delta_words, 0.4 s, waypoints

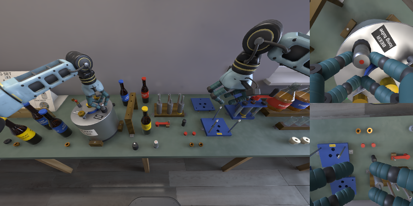R 260 297 301, 0 100 0, -100 0 2, 16, tips 18 -16 109, 19 17 109, -19 16 109, -19 -16 109. L -282 403 401, 0 100 0, -78 0 -63, 17, tips 18 17 131, 19 -17 131, -19 -6 127, -19 6 127. Base. Head 0 45. Camera 1369, 0 71 70, 100 0 0

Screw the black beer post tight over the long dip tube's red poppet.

R left 1 tipaway 0 open 1t500500500i500500500m500500500r500500499 L right 12 away 4 cw 42 close 14t500489496i500517493m500506497r500494497 B500500500
